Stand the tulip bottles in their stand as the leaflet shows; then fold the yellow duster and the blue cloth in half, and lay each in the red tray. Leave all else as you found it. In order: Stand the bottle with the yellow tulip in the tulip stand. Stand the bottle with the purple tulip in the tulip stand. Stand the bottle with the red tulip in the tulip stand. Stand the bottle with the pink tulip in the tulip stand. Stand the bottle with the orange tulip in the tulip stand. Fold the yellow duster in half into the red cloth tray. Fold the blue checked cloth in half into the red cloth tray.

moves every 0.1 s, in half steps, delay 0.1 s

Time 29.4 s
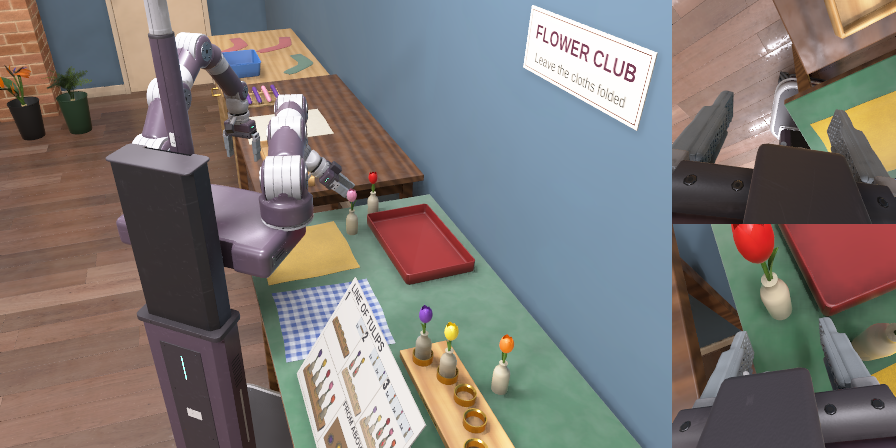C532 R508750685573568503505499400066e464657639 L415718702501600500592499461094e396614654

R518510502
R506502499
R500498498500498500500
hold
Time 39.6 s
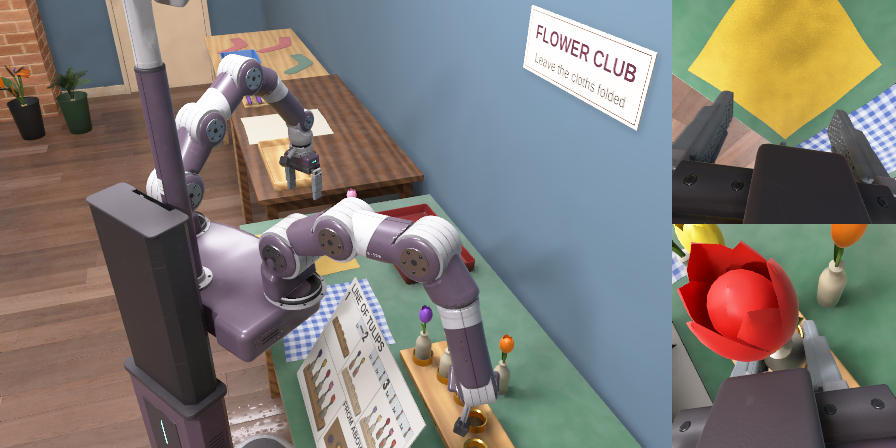C532 R561743471516568572598500478037e529639445 L468718637500600500576500435094e436614598

hold
hold
hold
hold
R499500514
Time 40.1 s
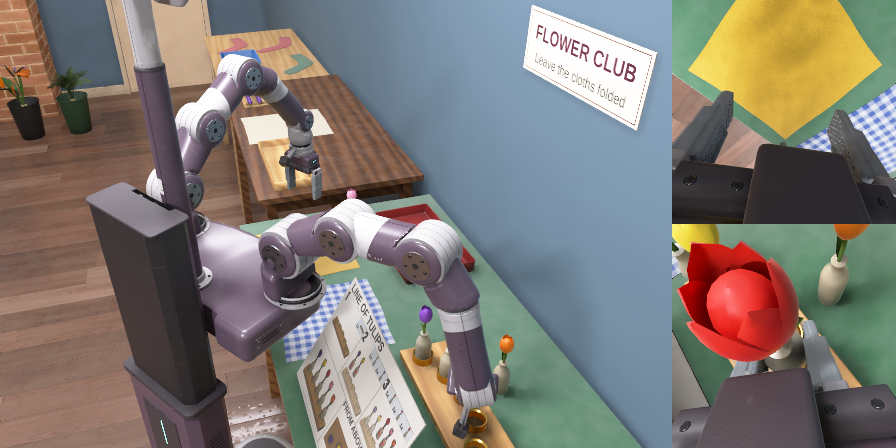C532 R561745471516568571598500478037e530641445 L468718637500600500576499435094e436614598

R499502526
R499504532
R499506534
R497512526
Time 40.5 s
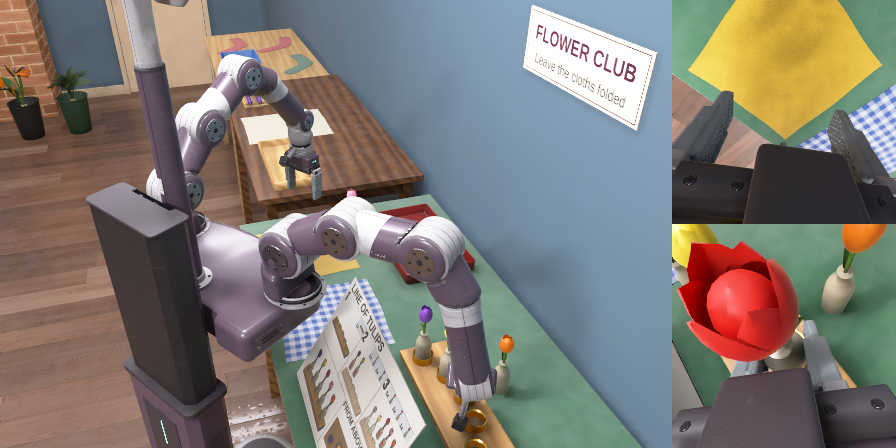C532 R562746478516568571598500478037e532642449 L468718637500600500576500435094e436614598

R499518514
R497522506
R498524502
R498524500
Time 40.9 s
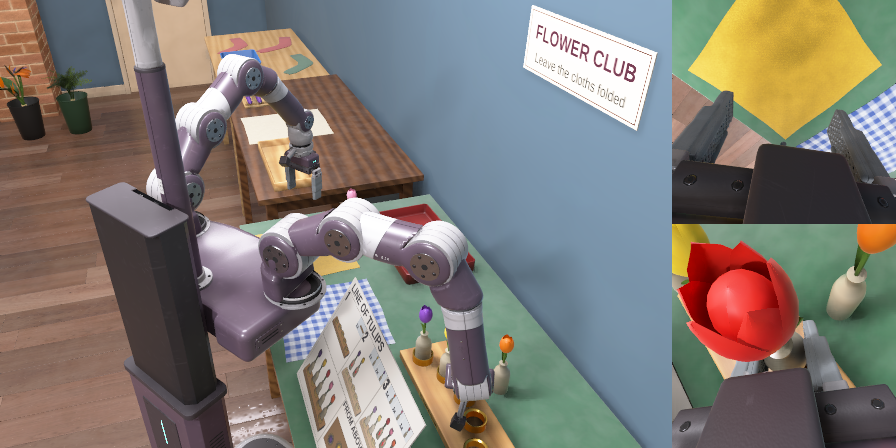C532 R562751480516568571598500478037e534646449 L468718637500600500576500435094e436614598

R496522500500500500519
R496512500
hold
hold
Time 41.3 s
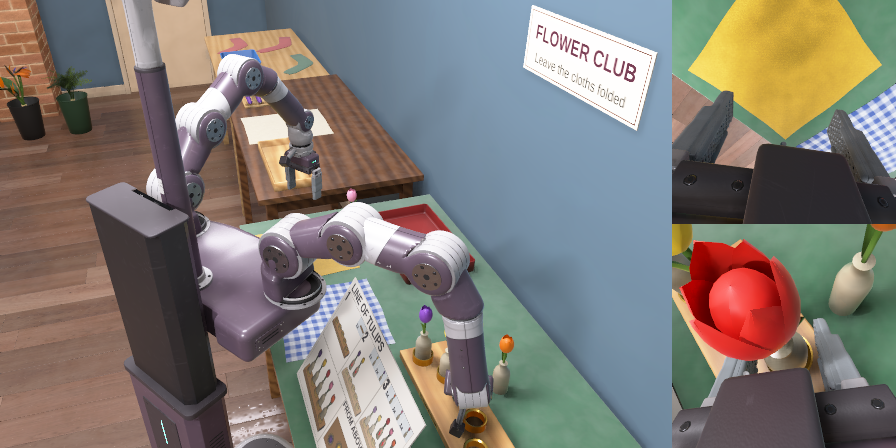C532 R562755480516568572598500478056e534649449 L468718637500600500576499435094e436614598

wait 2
R495488485 L488500499500506500460
R491478469 L476502496500512500460
R485464450 L460504494500518500460
R482452438 L448504493500524500475
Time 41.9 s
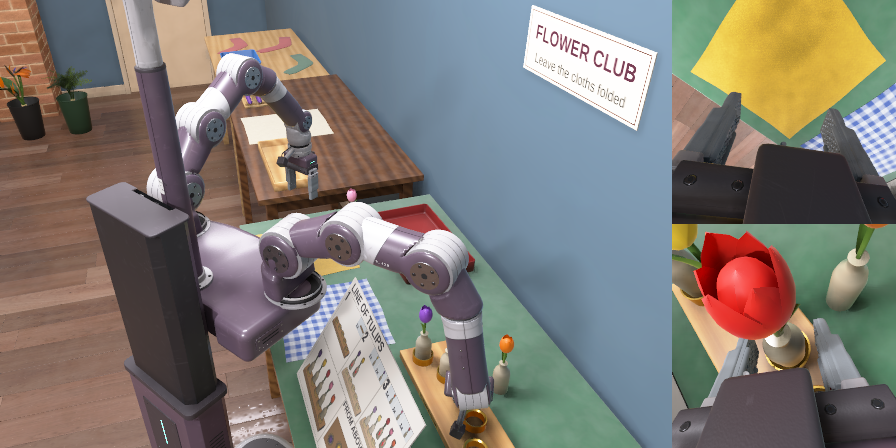C532 R561752475516568571598500478056e531646445 L465719637500600500572500430054e434613598

R483428444500504500500 L440506492500532500500
R486406462500508500500 L435508489500536500500
R493394493500510500500 L431508491500536500500
R498390522500510500510 L429508491500536500500
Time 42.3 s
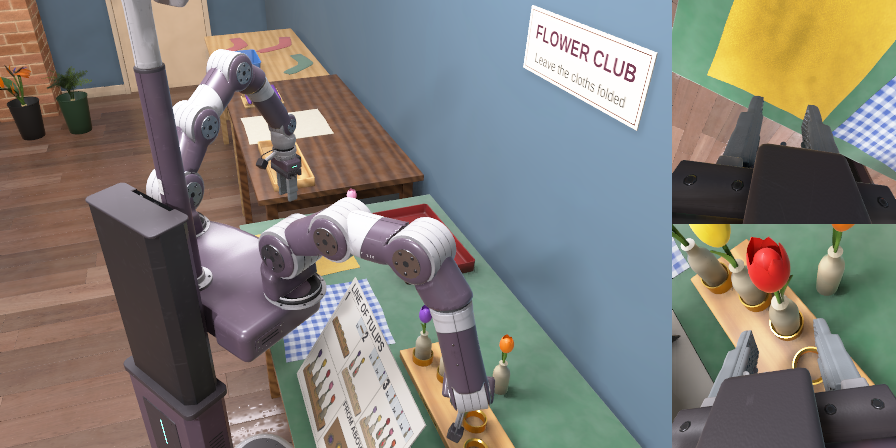C532 R558735465519568570596500474056e523630444 L452721635501600500553500415040e427610598

R500396544500510500500 L431508491500536502500
R500402558502510500500 L431510489500538502500
R501408570502508500500 L433508491500538502500
R500416580502508500500 L431508491500536502500
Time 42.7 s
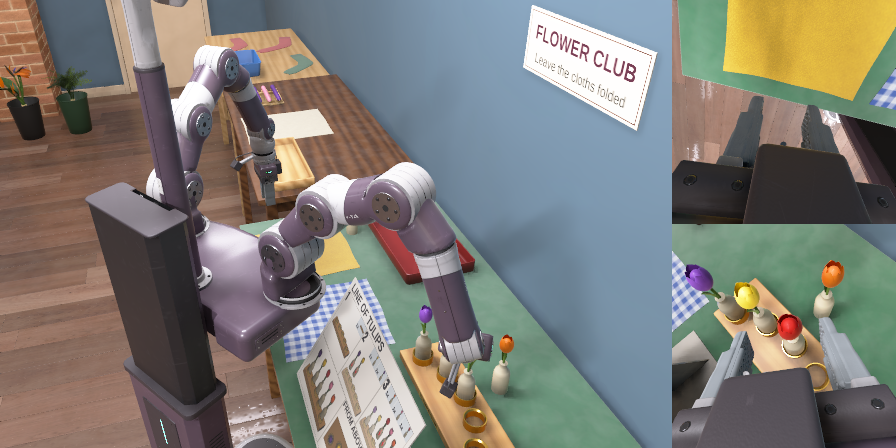C532 R559714475525569568594499466066e516611456 L438723633501600500527500404040e420608599

R497426590502508500500 L431508491500536500500
R494434596502506500500 L431510489500538500500
R492444602502504500500 L431510489500538502500
R490456605502504500500 L431508491500536502500
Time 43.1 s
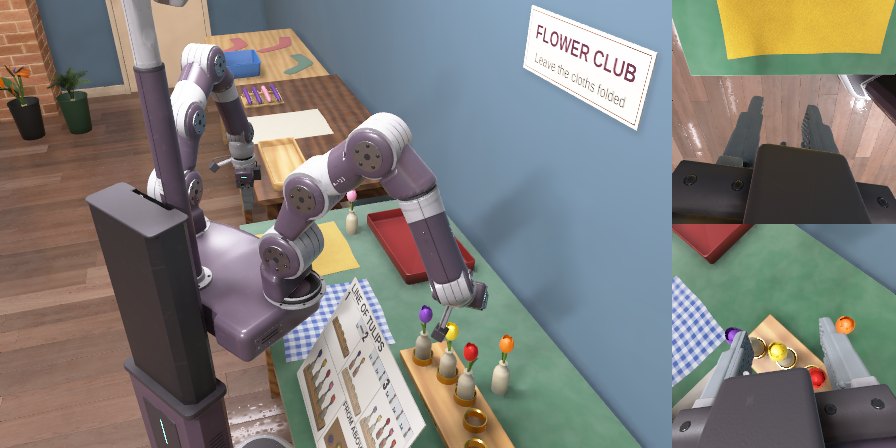C532 R558699494529569566592500460066e508599472 L423725631501600500500500400040e412607599

R487466609 L433508491500536502500
R483476611 L433508489500536502500
R477486610504502498500 L433508489500536500500
R473492612 L431508489500538500500
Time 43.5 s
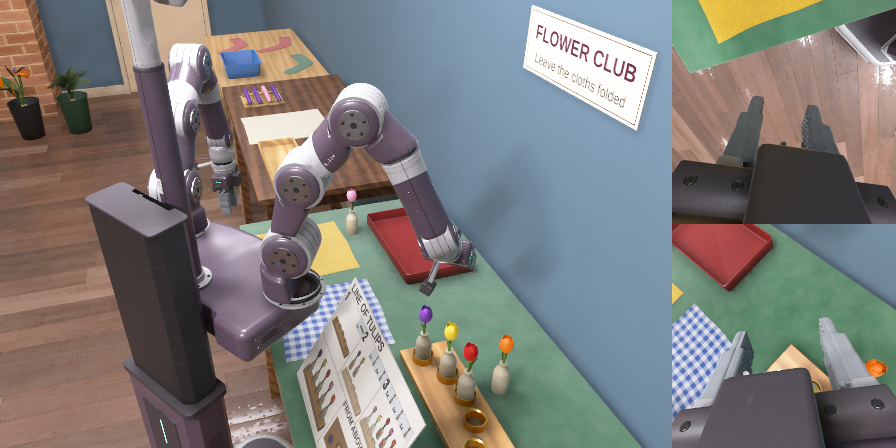C532 R556693518530569566591500459066e501594485 L408727629500600500473500404040e403607600

R469500611502500500500 L431508489500538502500
R467508609 L433508489500536502500
R463516605502498500500 L439508490500532502500
R459520605 L448506493500528502500
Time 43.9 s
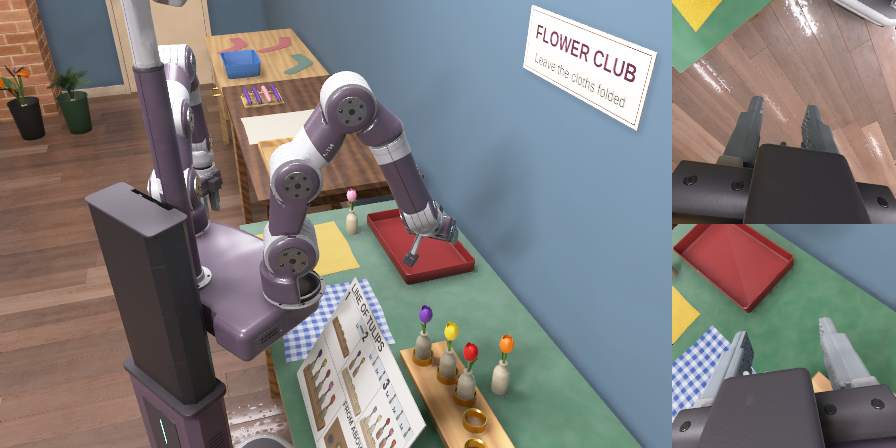C532 R550695541531569566591500458066e499595496 L394729627501600500448500415040e394608601

R458526602502498500500 L462504494500520500500
R454530600 L474502495500514500500
R450534596
R449536593502498500500
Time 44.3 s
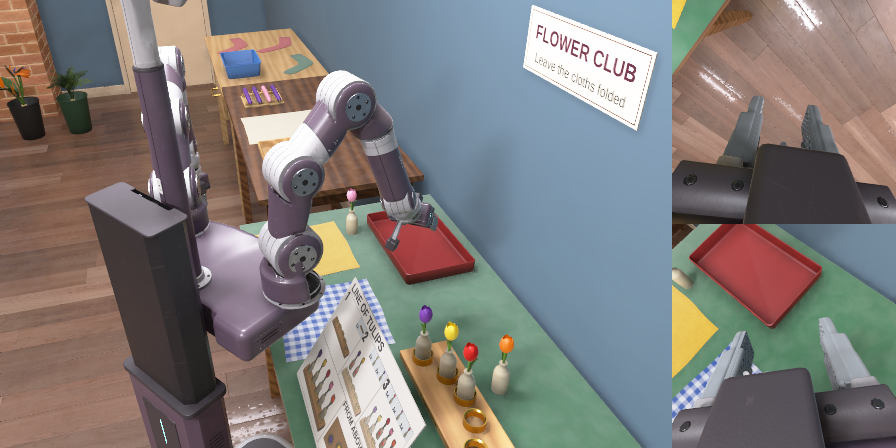C532 R541701563530568566591500459066e498599509 L387730626501600500436500423040e390609601

R445540591
R443542589e490534575
R441544587500498500500e486536579 L498498498
R439546586
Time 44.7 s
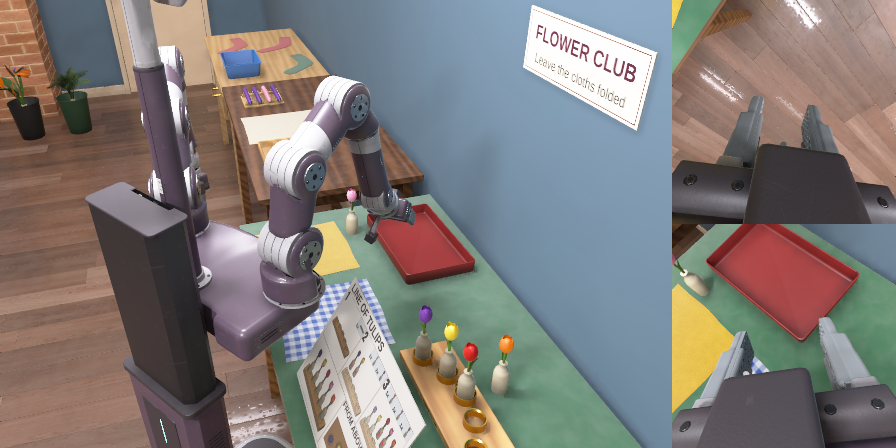C532 R530710583530568567591500459066e496607525 L387730626500600500436500423040e390608601

R437548584
R436548580
R436548578502500502500
R436550578
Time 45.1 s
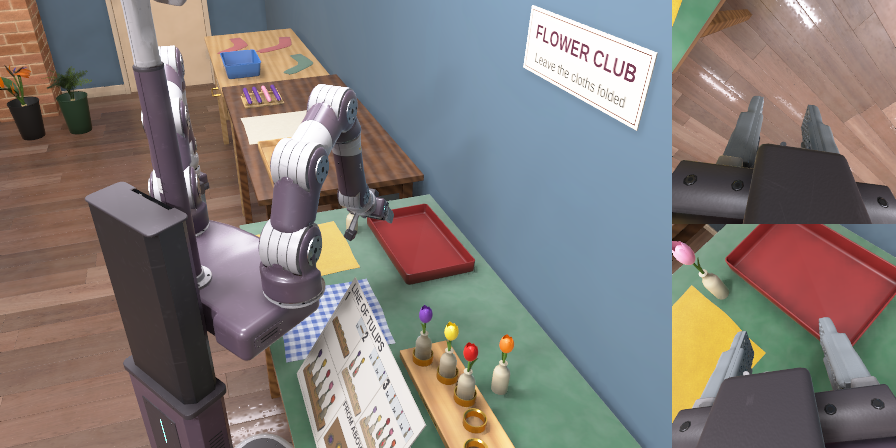C532 R517720601530568566591499459066e489617541 L386730627500600500436500423040e390608601

R436552578
R440552578500502500500
R444554579
R448556581502502500500
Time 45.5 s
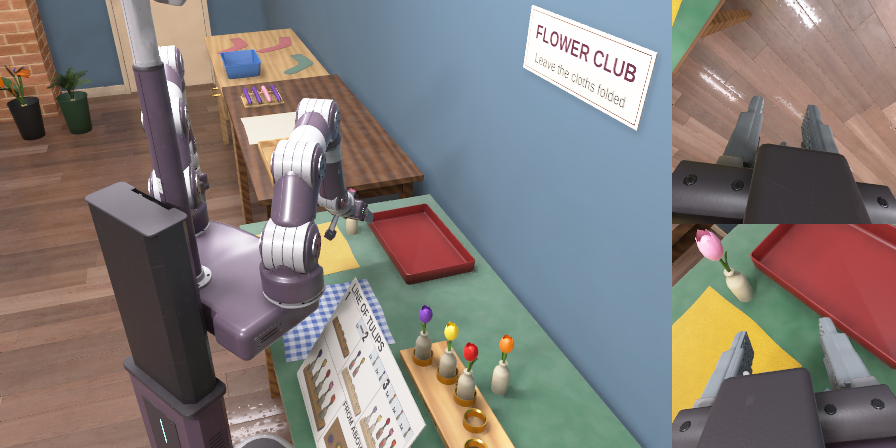C532 R505732619531569566591499458066e480631554 L386730627500600500436500423040e390608601

R458558582502504500500
R470560583
R484556577500502502500
R497548566
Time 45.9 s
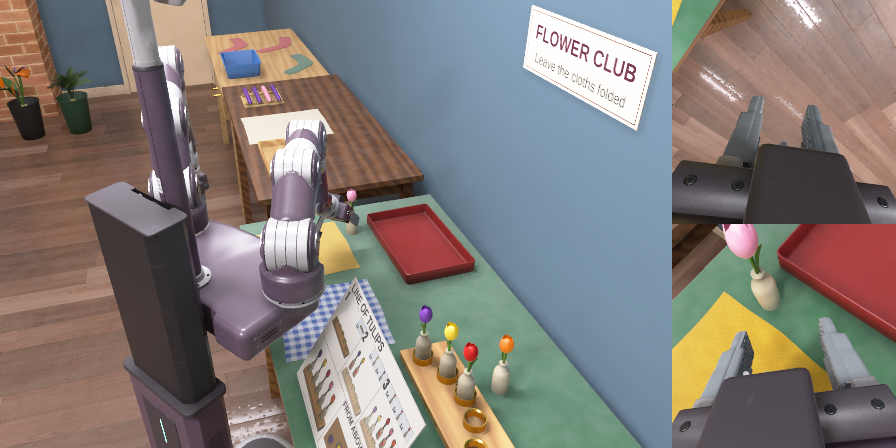C532 R497745637533568565590499455066e475648564 L386730627500600500436500423040e390608601

R507534549502500500500
R509520531
R505508515
hold
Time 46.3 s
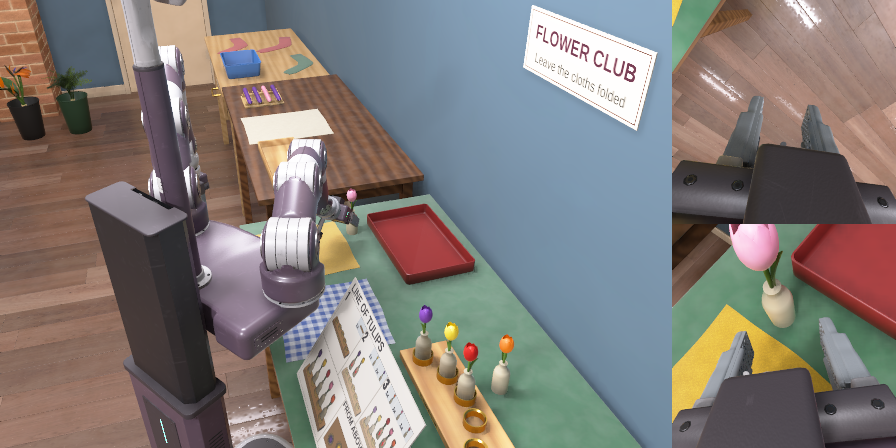C532 R499752647533568565589500455066e476658566 L386730627500600500436500423040e390608601

R498498498
hold
hold
hold
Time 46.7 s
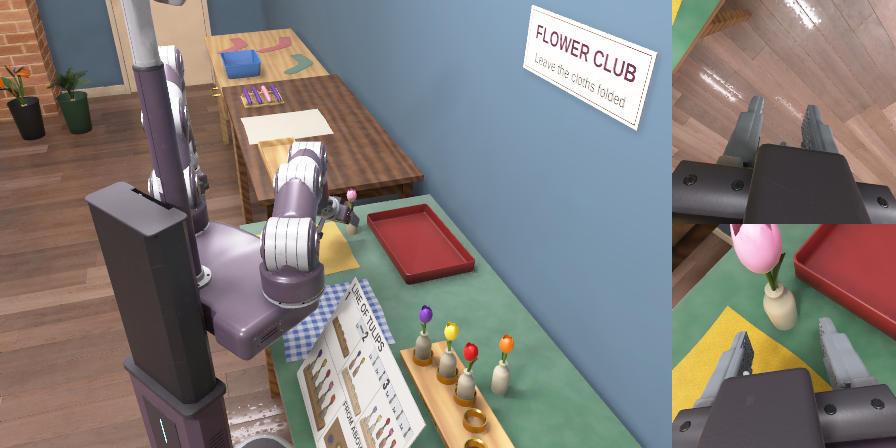C532 R499752648533568565589500455066e476658566 L386730627500600500436500423040e390608601

R500498496 L500498496
R503498494 L501496494
hold
hold
hold
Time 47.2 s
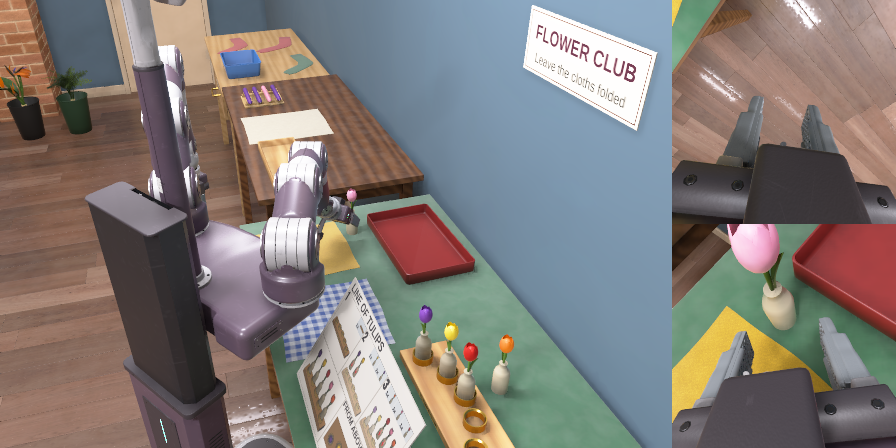C532 R499752647533568565589500455066e476658566 L386730626500600500436500423040e390608601

R503506506
R508514519
R515520530
R518522538
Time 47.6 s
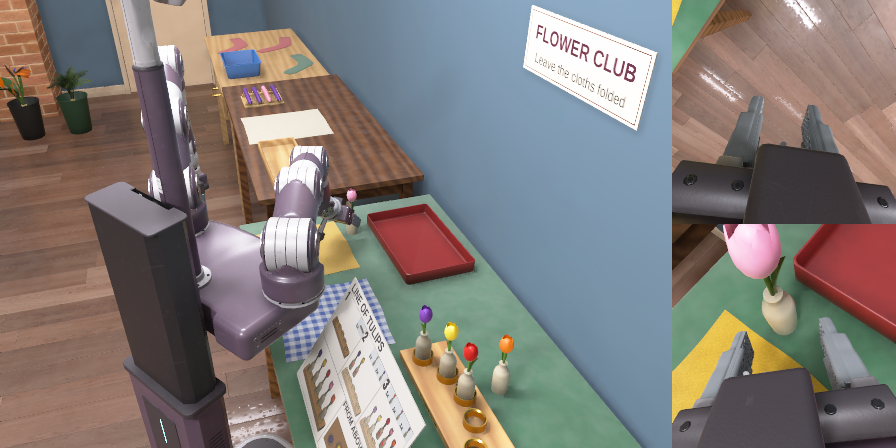C532 R501755651533568565589500455066e477663567 L386730626500600500436500423040e390608601

R520524540
R518524538
R515518532
R510512523
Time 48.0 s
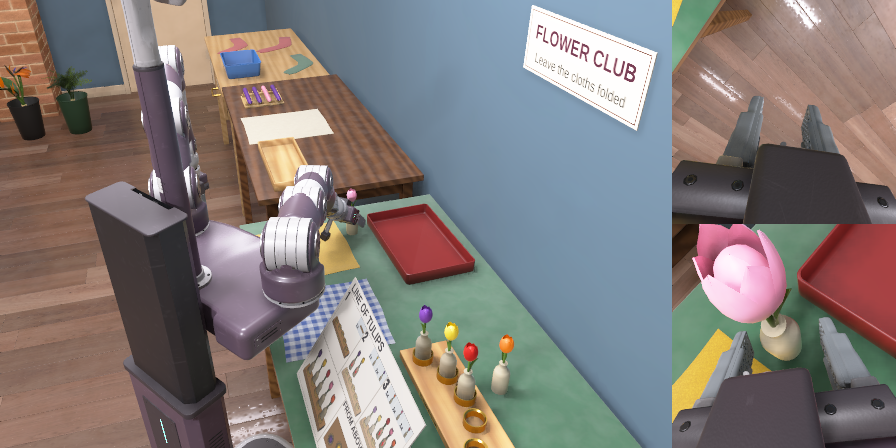C532 R505760660533569565589500455066e479678567 L386730626500600500436500423040e390608601

R503504512
hold
hold
R498498498500500500460
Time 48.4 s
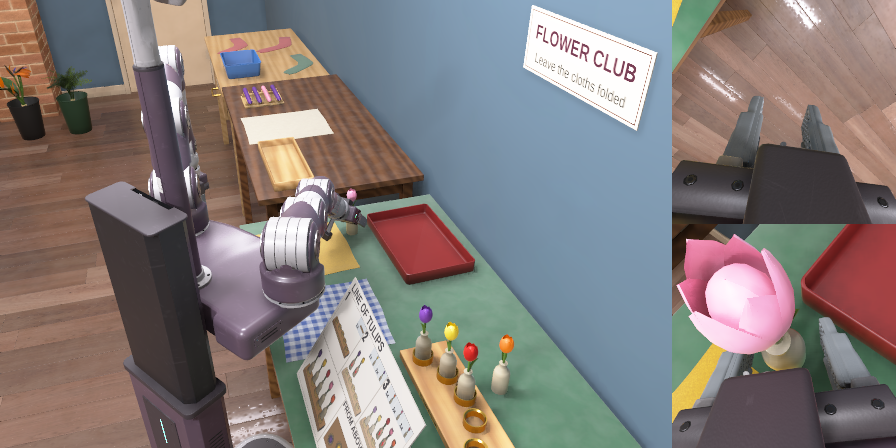C532 R505761662533568565589500455066e479683566 L386730626500600500436500423040e390608601

R500498496500500500460
R500498496502500500475
hold
R500494496500500500500
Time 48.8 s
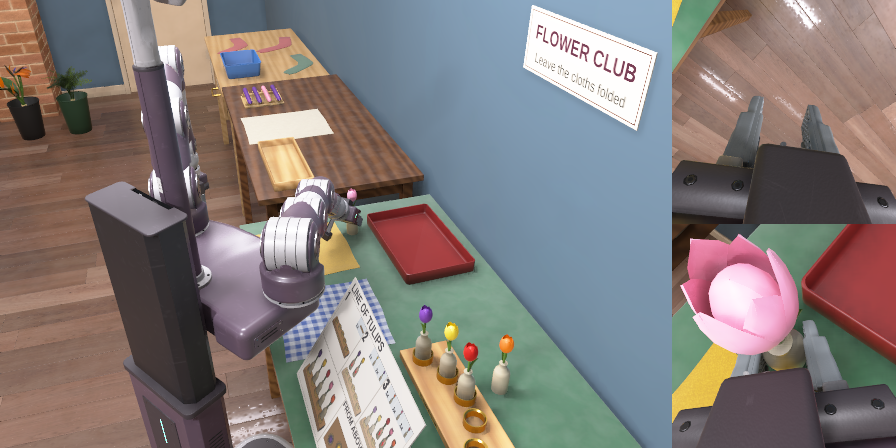C532 R505761662533568565589500455037e479683566 L386730626500600500436500423040e390608601

R500482496
R501466494
R506446482
R510432465
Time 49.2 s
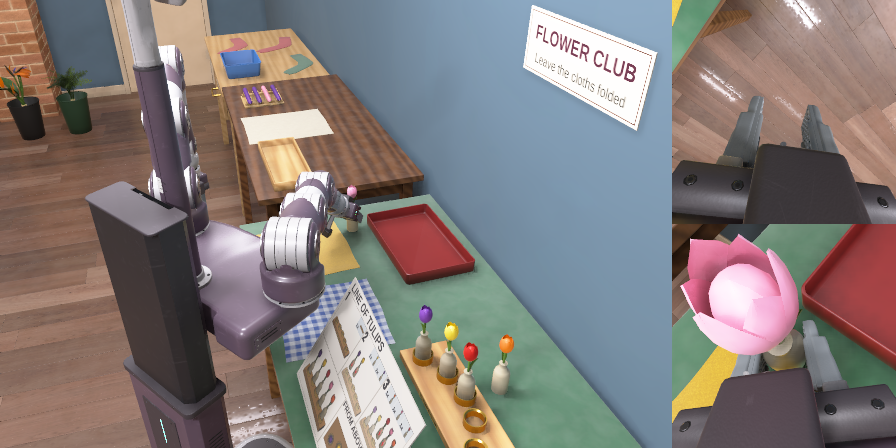C532 R506755661533568565589500455037e480674568 L386730626500600500436500423040e390608601

R513420447500498500500
R519418432
R524422422498496500500
R526430416498494500500
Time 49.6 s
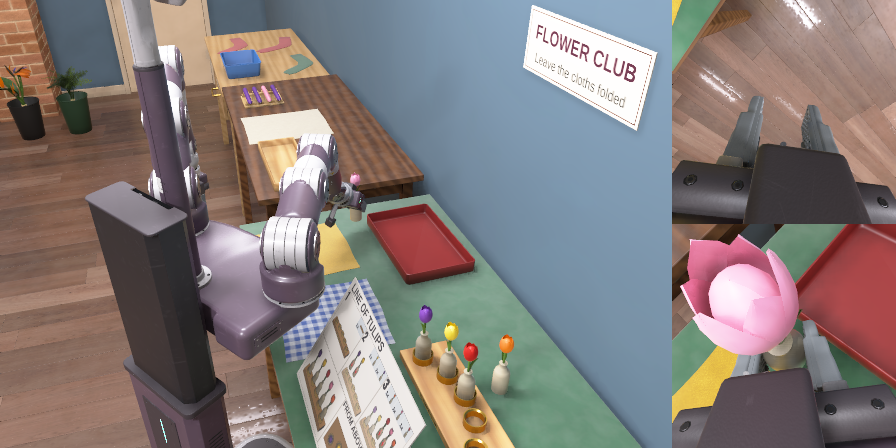C532 R508741651532568566590500457037e482653567 L386730626500600499436500423040e390608601

R529438412498492500500
R531444411500488500500
R533450409500486500500
R533458407498484500500
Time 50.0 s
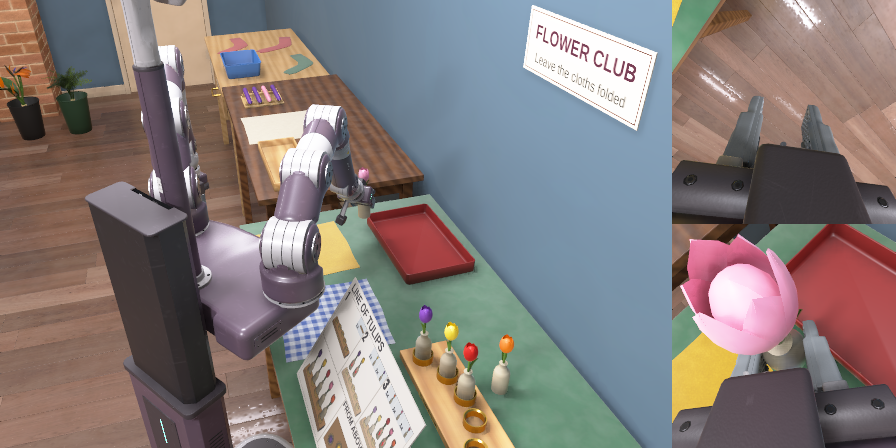C532 R515726630526568569594500465037e490628555 L386730626500600499436500423040e390608601

R531464407498480500500
R532468405500478500500
R534472403500476502500
R534476401500476502500
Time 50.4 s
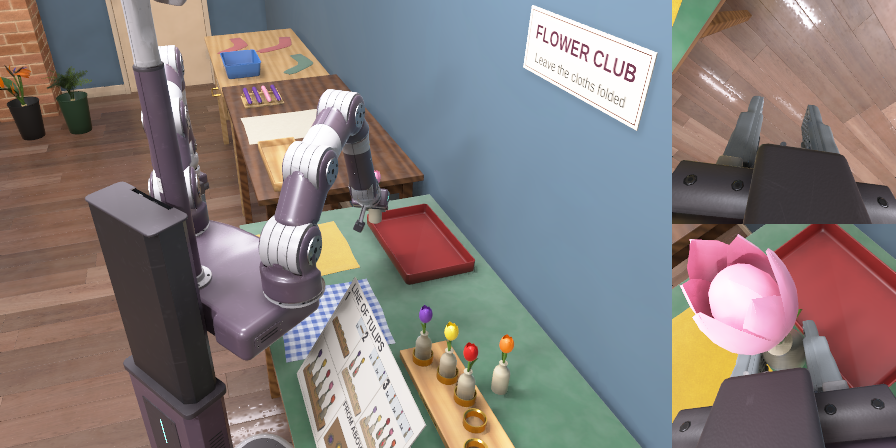C532 R522720610514568572598500481037e499617542 L386730626500600500436500423040e390608601

R534480401500472500500
R532480399500470500500 L500498498
R532480401498470500500
R534480401498468500500
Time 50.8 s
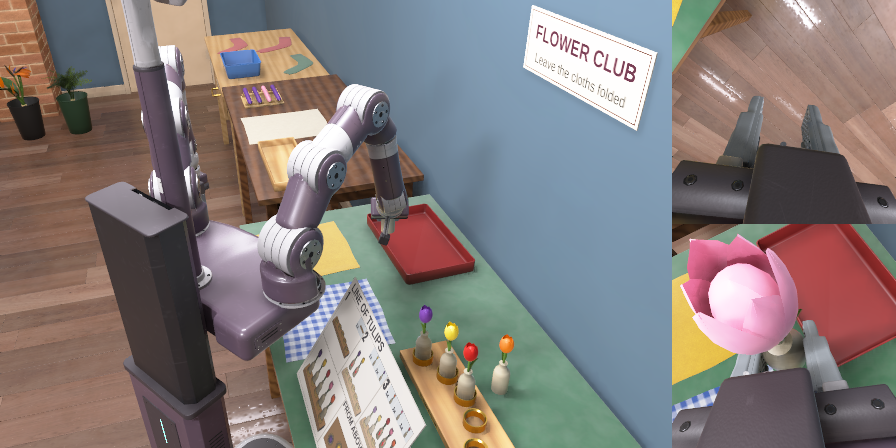C532 R528715589499568573600500502037e510611528 L387730626500600500436500423040e390608601

R534480401500466500500
R532478399500466500500
R534474401500464500500
R534470405500464500500
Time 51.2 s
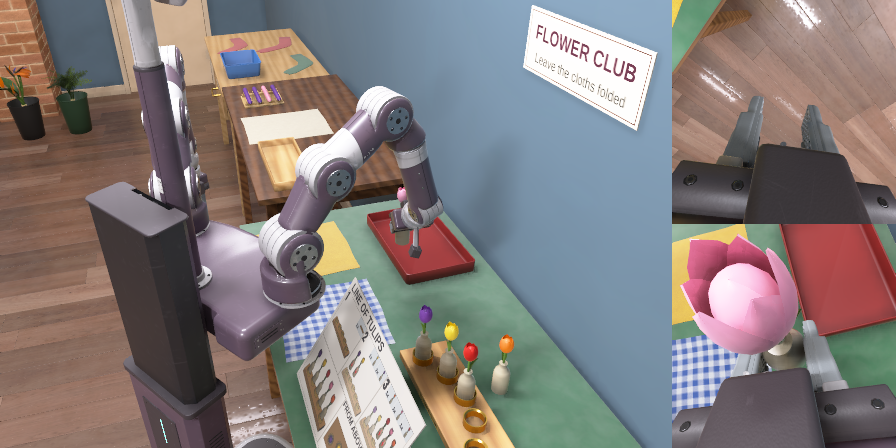C532 R535710568480568571596500527037e519609513 L387730626500600500436500423040e390608601

R531472415500468500500
R527474428498472500500
R521480448498478500500
R515486467500486500500
